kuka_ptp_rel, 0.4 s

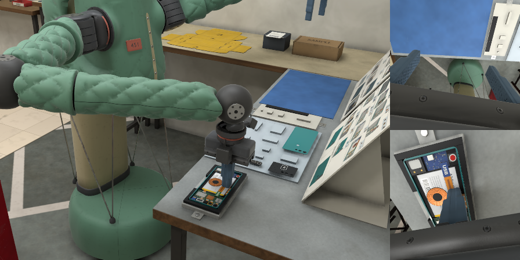R joints 98 58 -100 99 -87 86 -60, 798 -386 31, 0 0 -100, 98 17 0, 0. L joints 119 56 -95 106 -69 104 -128, 693 316 317, 0 0 -100, 0 -100 0, 110. Torso joints 490. Camera 1212 -1102 600, -52 72 -46, 80 60 3

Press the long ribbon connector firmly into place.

R: PTP_REL {A1 1.11, A2 -0.12, A3 0.25, A4 0.27, A5 0.74, A6 1.07, A7 0.35}
R: GRIP(0.5)
L: PTP_REL {A1 -0.09, A2 0.07, A3 -0.05, A4 0.10, A5 -0.08, A6 -0.12, A7 -0.01}
SET_torso({t1 1.6})
